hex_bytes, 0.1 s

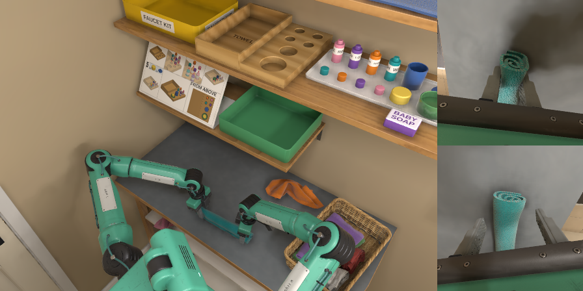R 60 1306 789, -10 99 10, -33 7 -94, 76. L -113 1340 908, 14 99 -9, 56 0 83, 26. Base. Camera 1362, -3 71 70, 100 4 0

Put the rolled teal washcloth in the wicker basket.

7FF7FB82B7E67F38B54FB800800800800800800C75800800800
